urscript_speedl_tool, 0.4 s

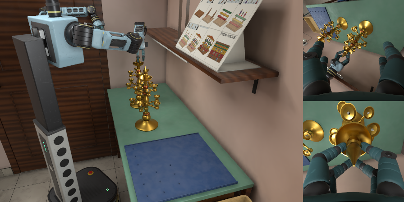R -81 424 1487, 0 100 0, -5 0 100, 23, tips 18 -19 131, 19 20 131, -19 6 127, -19 -7 126. L -350 296 1598, 41 81 -43, -7 50 86, 112, tips 19 66 131, 19 -66 131, -19 -66 131, -19 66 131. Base. Camera 782, 0 45 89, 100 1 0

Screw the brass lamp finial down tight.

speedl(in_tool([0.017, -0.036, 0.001, -0.01, -0.01, 2.21]), a=5) # right
rq_move(237) # right
set_thumb([0.000, 0.000, 0.000]) # right
set_index([0.000, 0.000, 0.000]) # right
set_middle([0.000, 0.000, 0.000]) # right
set_ring([0.000, 0.000, 0.000]) # right
speedl(in_tool([0.001, -0.001, 0.000, 0.00, 0.00, 0.00]), a=5) # left
rq_move(0) # left
set_thumb([0.000, 0.000, 0.000]) # left
set_index([0.000, 0.000, 0.000]) # left
set_middle([0.000, 0.000, 0.000]) # left
set_ring([0.000, 0.000, 0.000]) # left
set_base([0.000, 0.000, 0.000])
